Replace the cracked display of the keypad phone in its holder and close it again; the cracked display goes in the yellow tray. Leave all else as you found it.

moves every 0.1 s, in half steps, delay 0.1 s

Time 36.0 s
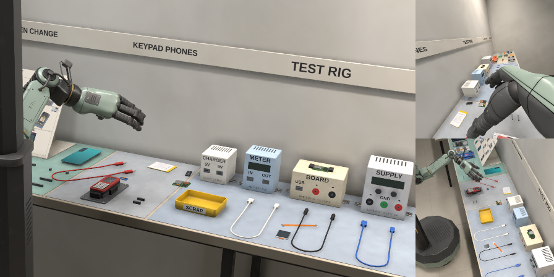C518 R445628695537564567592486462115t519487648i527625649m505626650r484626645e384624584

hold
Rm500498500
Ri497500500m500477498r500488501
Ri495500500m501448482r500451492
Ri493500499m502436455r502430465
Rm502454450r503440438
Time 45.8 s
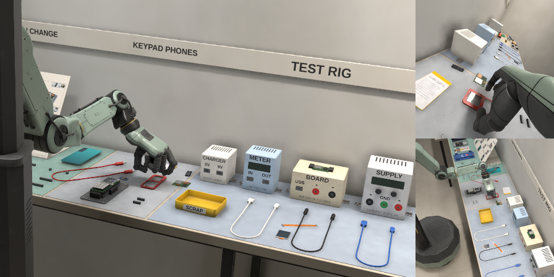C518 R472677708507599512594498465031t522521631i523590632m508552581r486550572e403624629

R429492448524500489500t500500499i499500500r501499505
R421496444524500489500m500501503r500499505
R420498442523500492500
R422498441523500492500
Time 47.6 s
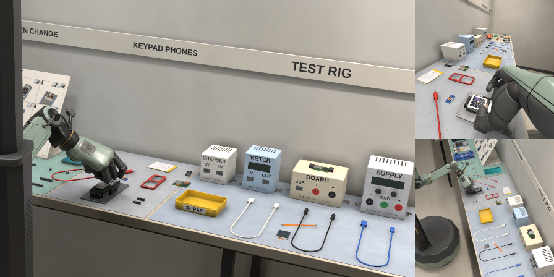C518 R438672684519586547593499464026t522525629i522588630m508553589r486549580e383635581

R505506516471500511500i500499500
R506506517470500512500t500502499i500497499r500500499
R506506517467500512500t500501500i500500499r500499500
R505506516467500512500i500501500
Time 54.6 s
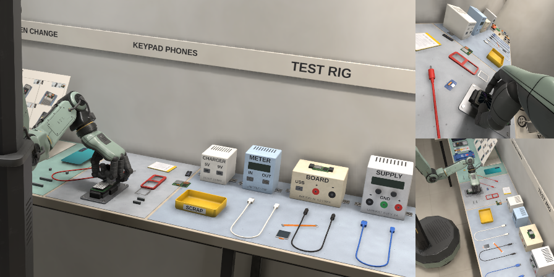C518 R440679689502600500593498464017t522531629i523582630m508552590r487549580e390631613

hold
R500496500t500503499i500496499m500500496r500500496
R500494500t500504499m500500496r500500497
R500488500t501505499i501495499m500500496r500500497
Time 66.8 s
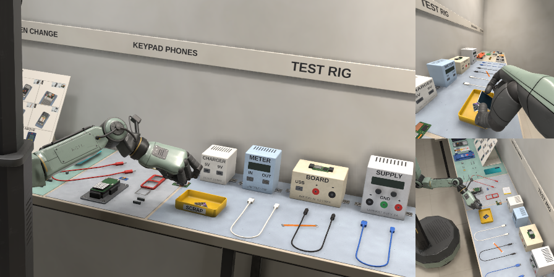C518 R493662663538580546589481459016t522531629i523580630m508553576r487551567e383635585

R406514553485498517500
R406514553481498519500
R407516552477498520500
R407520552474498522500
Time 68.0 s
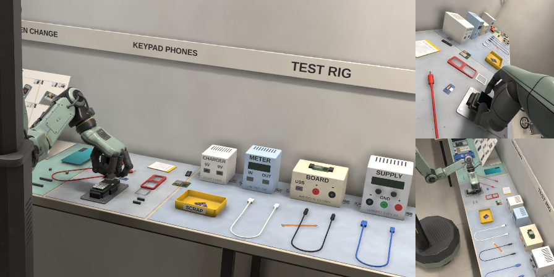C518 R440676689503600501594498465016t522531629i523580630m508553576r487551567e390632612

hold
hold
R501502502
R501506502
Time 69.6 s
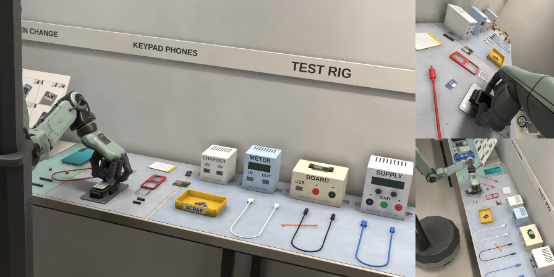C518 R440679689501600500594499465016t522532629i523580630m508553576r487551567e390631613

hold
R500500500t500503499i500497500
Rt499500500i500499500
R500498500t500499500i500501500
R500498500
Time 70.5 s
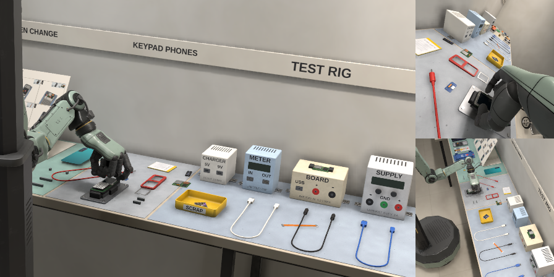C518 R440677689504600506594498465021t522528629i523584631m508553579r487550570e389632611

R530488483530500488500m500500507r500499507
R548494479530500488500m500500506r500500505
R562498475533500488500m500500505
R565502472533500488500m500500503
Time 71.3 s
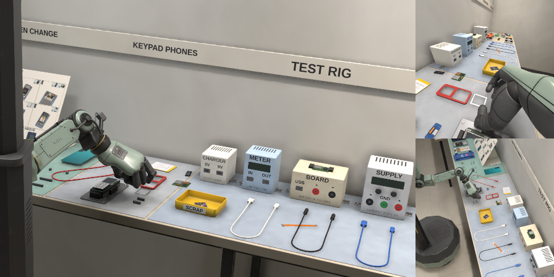C518 R461674682519586547593499464023t522527629i522586631m508553590r487549580e384635586

R516502495
hold
R500500500
hold
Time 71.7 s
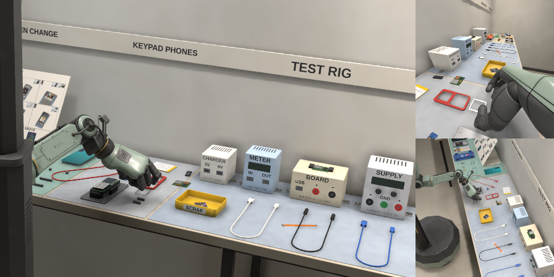C518 R463674681520584550593499464023t522527629i522586631m508553590r487549580e383635584

Ri500499500
R502504503494500502500
R503506508486500504500t500501500
R505508511478500507500
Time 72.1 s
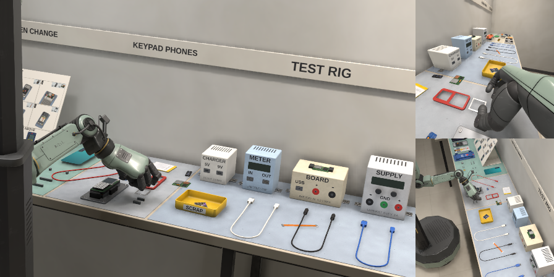C518 R464675681520586548593499464023t522527629i522585630m508553590r487549580e383635584

R506512513473500510500
R505514516470500512500
R505514516468500513500
R506514517467500512500
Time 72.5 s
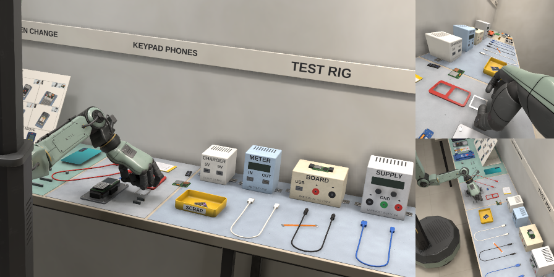C518 R464678684513595529593498464022t522528629i522585630m508553590r487549580e389635595

R506516517467500512500
R507514515470500512500
R506514513474500512500
R503518508483500506500
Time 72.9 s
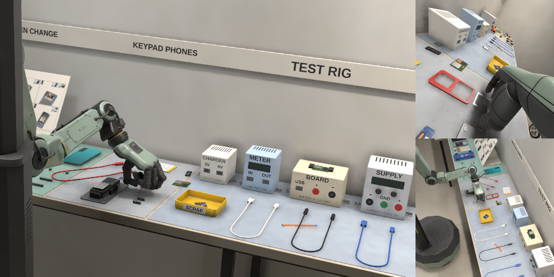C518 R465682686504600506594498465022t522528629i522585630m508553590r487549580e395632610

R502520503490500504500
R500514500
hold
hold
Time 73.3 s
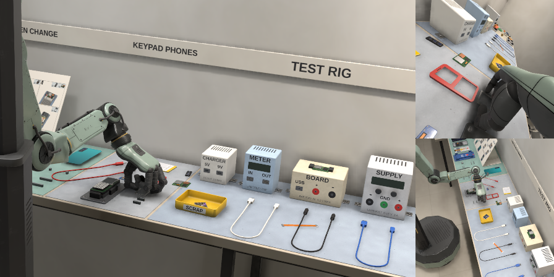C518 R466685686501600500594499465022t522528629i522585630m508553590r487549580e398630616

hold
R500502500t500503500i500496500
R500504500t500505500i500495500
Ri500495500
Rt500501500i500498500
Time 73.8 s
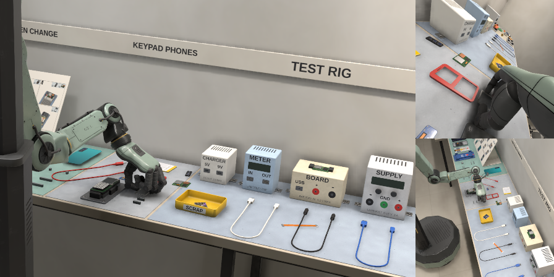C518 R466685687501600500594499465018t522530629i523582630m508553590r487549580e398630616

Rt501504498i501494498m500500498r500500499
Rt501511495i502488495m500500496r500500496
R500500500t502516494i503484493
R498494501m500500496r500500496
R498476501t501518493i503483492m500500496r500500497
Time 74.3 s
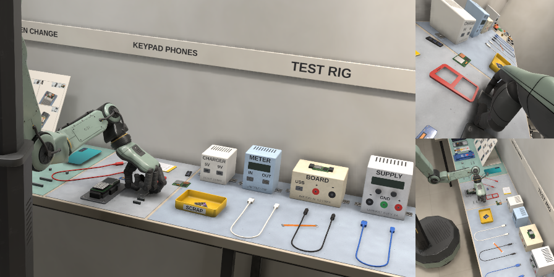C518 R466685686501600500594499465018t523530629i523581630m508553586r487549576e398630616

R496460500i503483493m500500496r500500497
R478452502m500500496r500500497
R453452504m500500496r500501497
R426470507
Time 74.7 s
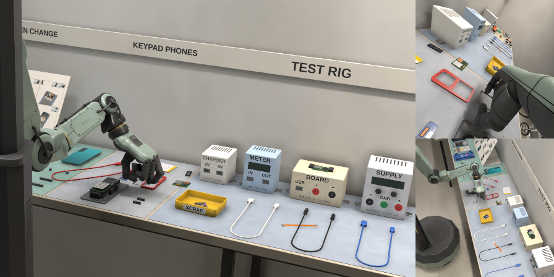C518 R462676687501600500594499465018t522530629i524581631m508553581r487549572e397630615

R411492509m500500497r500501497
R413502508
R426506507498500501500m500501498r500501497
R453518504
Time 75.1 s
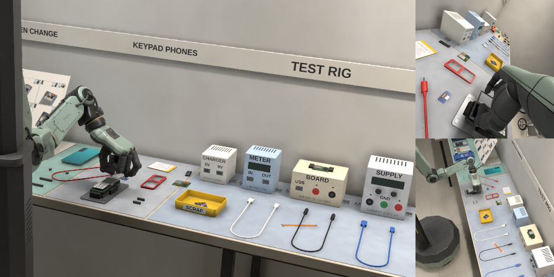C518 R444674689502600500594498465018t522530629i524581631m508553577r487550569e392631614

R478526502
R493518500
hold
R500500500
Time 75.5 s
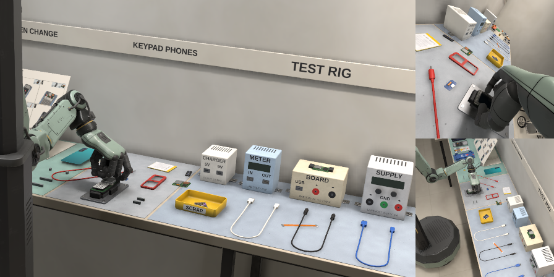C518 R440678689501600499594498465018t522530629i524581631m508554576r487551567e390631613

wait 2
R500502500
R500504500
R500508500
R499512498
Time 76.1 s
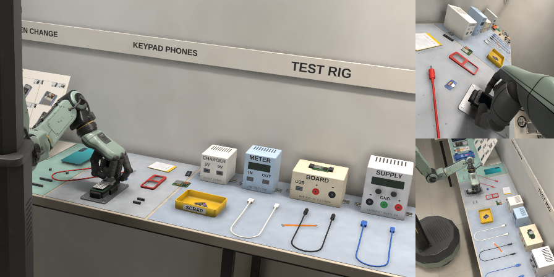C518 R440678689501600499594499465018t522530629i524581631m508554576r487551567e390631613

R499518498498500501500
R498526497
R497534495497500502500
R497538495
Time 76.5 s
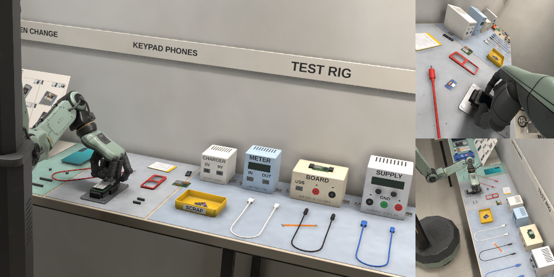C518 R439679689502600500594498465018t522530628i524582630m508554576r487551567e390631613

R498536494
R498534494
R500522496
R501508497498500501500
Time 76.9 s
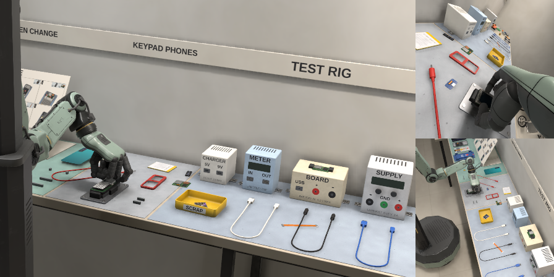C518 R439679689501600500593498464018t522531627i524582629m508554576r487551567e390631613

R502500499
R502496499500500500500
R500496500
R500496500
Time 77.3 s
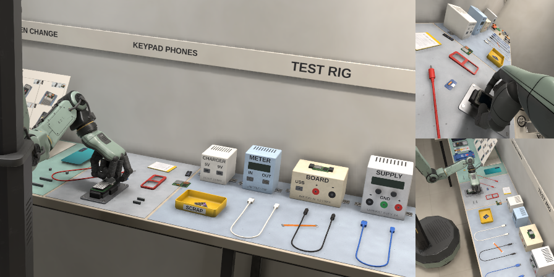C518 R440679689501600499593499464018t522530629i524581631m508554576r487551567e390632613

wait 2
R500500500t501509496i501491496
Rt500500499i500499500
Rt500499500i500501500
R500498500502500499500
R499494498508500497500t500498500i500502500
R501490497513500494500t500498500i499503500m500499504r500499503
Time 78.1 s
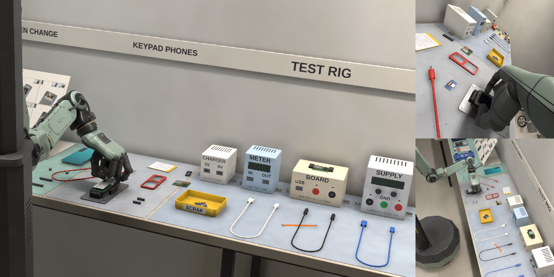C518 R440678689502600500593498464019t522529629i524581631m508554576r487551567e390631613

R504484500521500492500t500499499i499503499m500499508r500499506
R515482505527500490500i499501499m500498509r500498509
R542486518531500490500m500500507r500499507
R569494530530500488500m500500505r500499506
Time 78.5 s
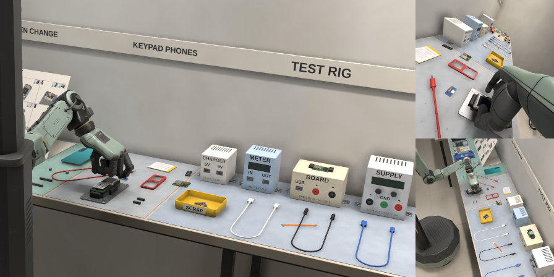C518 R441675690507599515593498464021t522528629i523584631m508552584r487549573e389633606

R583500537530500488500
R587502539530500488500m500500502
R580500536529500489500
R570500531527500490500m500500501
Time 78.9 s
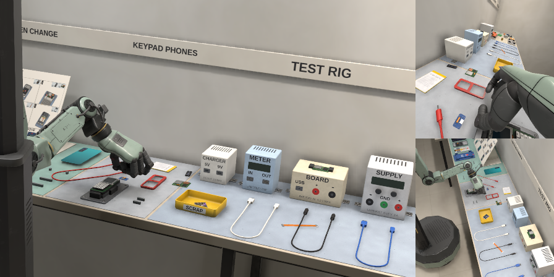C518 R459674699515592536593499464021t522528628i523584630m508552589r487548579e391633605

R553500523521500492500
R536500515513500494500
R517500508507500496500
hold
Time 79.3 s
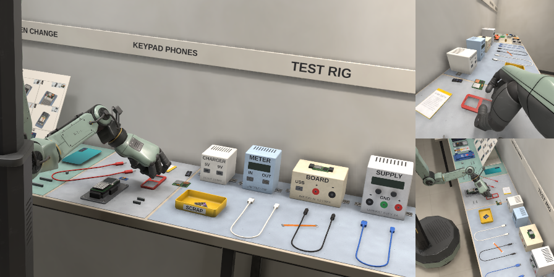C518 R471674705520585549593499464021t522528628i523584630m508552589r487548579e393633606

R500500500
hold
Rt501498500i500502500
R501504502494500502500t500495500i499506500
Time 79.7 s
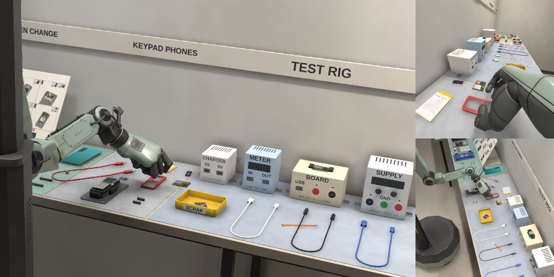C518 R471674705520584550593499464021t522528628i523584630m508552589r487548579e393633606

R503506505486500504500t499493505i498508504
R504510510479500508500
R505512511473500510500i499503503
R505514511469500510500
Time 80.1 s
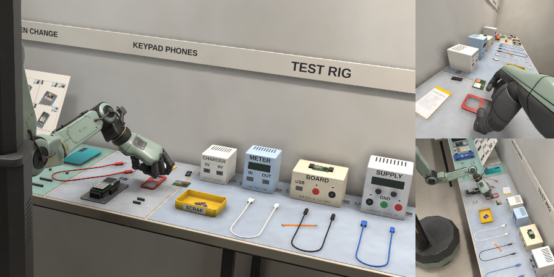C518 R472676706517590540593499464032t521521633i521592634m508552589r487548579e396631611

R505514511467500512500
R506514513468500513500
R506514513468498513500
R505514511470498512500
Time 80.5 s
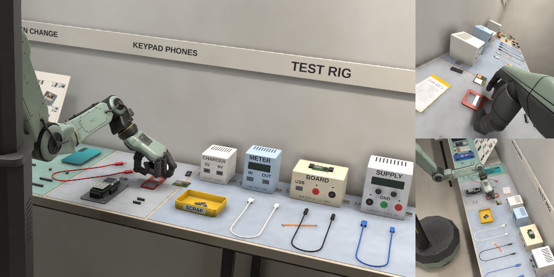C518 R473679707508598517594498465033t521521633i521593635m508552589r487548579e401626624

R504514510475500509500
R502518506483500506500
R499520503490500504500
R501512502
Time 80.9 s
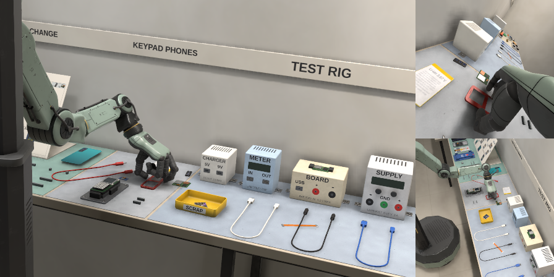C518 R473683708502600501594498466033t521521633i521593635m508552589r487548579e406619636

R500504500498500501500
Rt500499500
Rt500499500
Rt501501496i501498497
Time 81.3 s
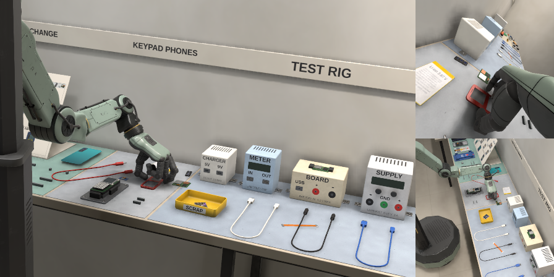C518 R473684709501600499594499466033t521521633i521592634m508552589r487548579e407618637

R500506500t501505496i501495496
R500506500
Ri501496499
Rt500500501i500499500
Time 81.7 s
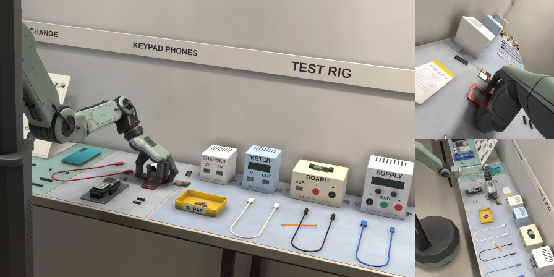C518 R473685708501600499594499466026t522525629i522588631m508552589r487548579e407618637

Rt500501502i501496499m500500499r500500499
Rm500500498r500501498
R500498500t501504498i501494499m500500497
R500492500r500500498
R500474500t501504497r500500499
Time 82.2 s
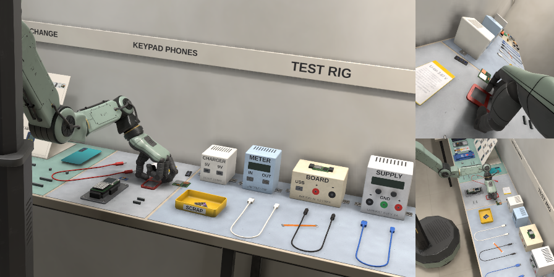C518 R473685708501600499594499466025t522525630i523586630m508552588r487549578e407618637

R495456496t500506498i500495499m500500499r500500499
R474450481i501494498m500500498r500500499
R449456464t500506498i501493497
R427476449
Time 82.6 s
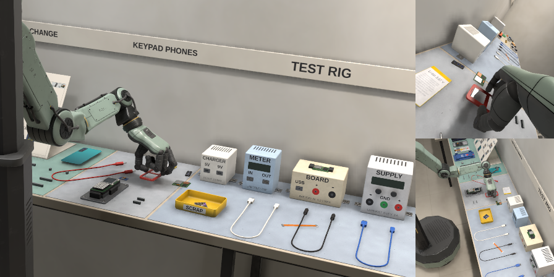C518 R471677707501600500594499466025t522525629i522586631m508552586r487549576e405620635

R417492441500498500500t500507498i501492497m500500499r500500499
R412502437
R412502437t500508498i501490497m500500499r500501498
R417502441t500509497m500500499
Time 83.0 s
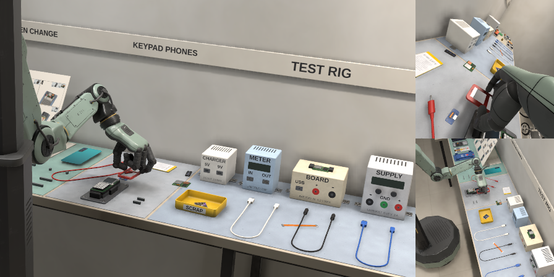C518 R454673695502600500594498467025t522525629i522586631m508552584r487549575e395629620

R427504449
R452514466t500510497i502489496m500500499r500500499
R475524483498498501500
R491518494t500512496i502487495m500500499
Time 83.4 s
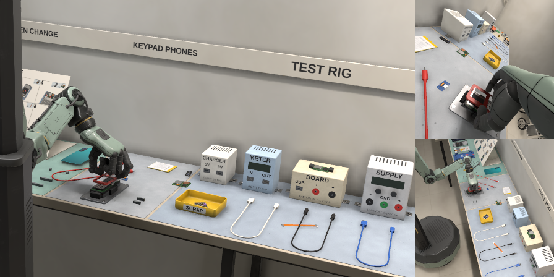C518 R439674684502600500594498467025t522525629i522586631m508552583r487550574e389633608

R497508499498500501500
R500500500
Rt501513496i503486495m500501499r500500499
hold
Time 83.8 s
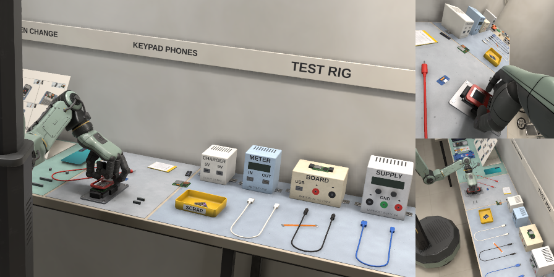C518 R438677683502600499594498467025t522525629i522586631m508552582r487550573e388633607

R500502500t501515495i503485494m500500498
R499504503
R499506503t501516494i502484493r500501499
R500506500
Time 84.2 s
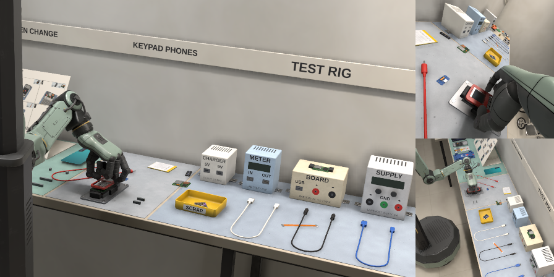C518 R438677684501600499594498467025t522525629i524586631m508553580r487550572e389633607

R499506498t501517494i502482493m500501499r500501499
R500506500
R500506500
Rt501519493i502481492m500500499r500500499
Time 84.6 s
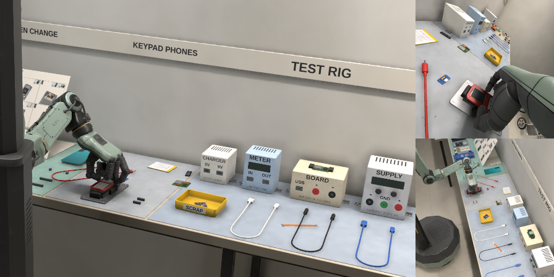C518 R438678684502600500594498467025t522525629i523586631m508553579r487551571e388633607

hold
Rt501520493i503480491m500500499r500500498
hold
R499504498t502521493i504479491m500500499
R499502498t502522492i504478490
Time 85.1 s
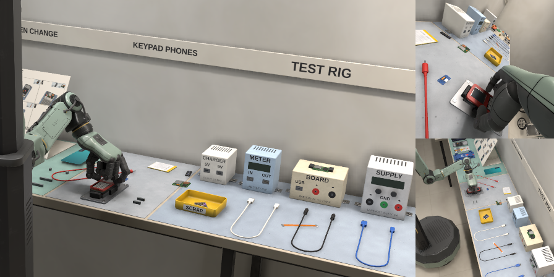C518 R438678684502600500594498467025t522525629i522586631m508554578r487551569e388633607

R499506498
R499510498498500501500
R498516497t501524491i504477489m500500499r500501499
R498520497
R498524497497500502500
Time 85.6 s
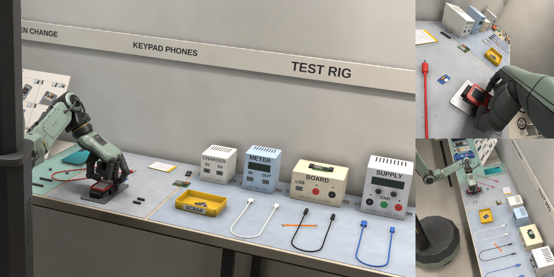C518 R438678684502600500594498467025t523525629i522586631m508553577r487551569e388633607

R497528495
R497530495
R497532495
hold
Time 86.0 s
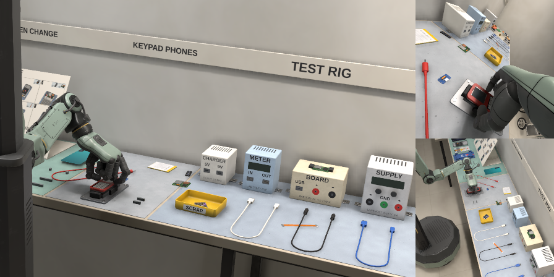C518 R437678684502600499594498467026t523525628i522587629m508553577r487552568e389633607

hold
R498532494t502526492i505473490m500501499r500500499
hold
R498534494496498505500
R497536495i504473489
hold
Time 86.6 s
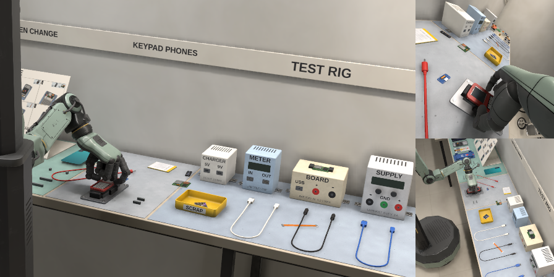C518 R437679683501600499594499467026t524525628i524587629m508554576r487552567e389633607

R497538495
hold
R498540497
hold
R497540495
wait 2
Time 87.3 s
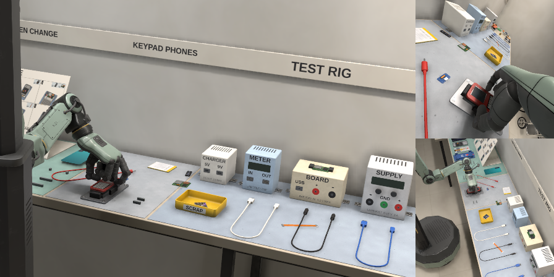C518 R437679683501600500594499467026t524525627i524587628m508554576r487552567e389633607

R499524498497498502500
R500508500497498499500
R501500502499500498500
R501494502
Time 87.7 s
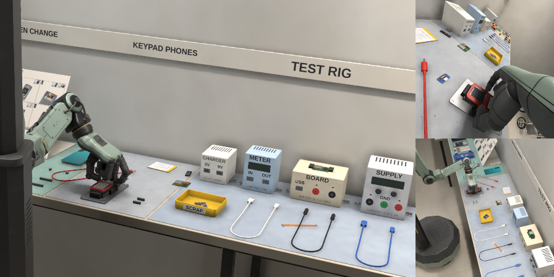C518 R437678683501600499594499467026t524525629i524586630m508554576r487552567e389633607

R501496502500498500500
Rt501527489i503473487
hold
hold
R499500503t500515495i501486494
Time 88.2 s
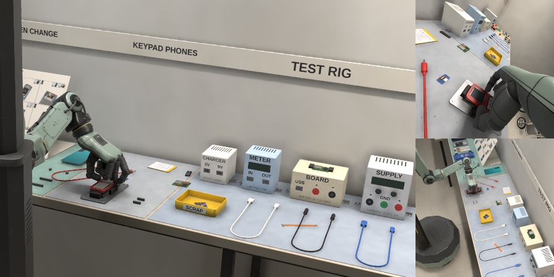C518 R438678683501600499594499467026t524525630i524585631m508554576r487552567e389633607

R499504503t501500500i501500500
Rt501499500i501500500
Rt501499500i501501500
Rt500498500i500502500
R500500500500500500500
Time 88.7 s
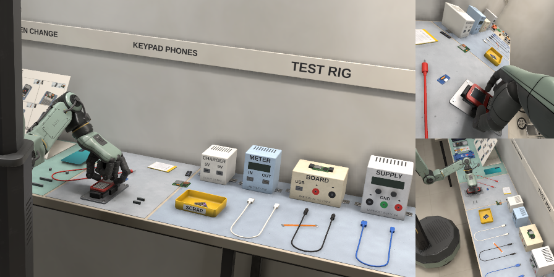C518 R438678684501600499594498467026t524525630i524586631m508554576r487552567e388633607

R499488498508500497500t498495504i499506501m500500501r500500501
R500472496516500495500t496493509i497509508m500499506r500498506
R505458492523500492500t495492513i496509512m500500507r500497508
R514450489531500490500t496497507m500500507r500497508
